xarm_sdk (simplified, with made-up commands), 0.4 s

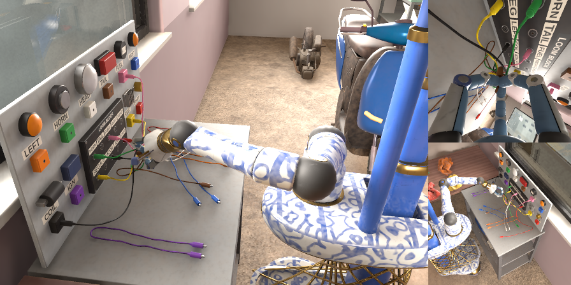R 597 54 141, 63 -53 -58, 18 -62 76, 0, tips 0 -7 134, 5 3 132, -7 7 134. Base. Camera 264 973 742, 11 -85 -51, -99 -13 1
arm.set_servo_cartesian([596.7, 54.2, 140.7, 127.1, -17.2, 37.3])
arm.set_gripper_position(0)
arm.move_thumb(0.0, -7.5, 133.9)
arm.move_index(4.6, 2.9, 132.4)
arm.move_middle(-6.5, 6.7, 134.2)
base.move(0.0, 0.0, 0.0)

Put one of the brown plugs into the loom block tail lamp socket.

arm.set_servo_cartesian([615.4, 55.1, 147.9, 129.8, -41.8, 31.9])
arm.set_gripper_position(72)
arm.move_thumb(0.0, 9.4, 119.9)
arm.move_index(-13.4, -8.1, 113.3)
arm.move_middle(15.4, -8.3, 112.2)
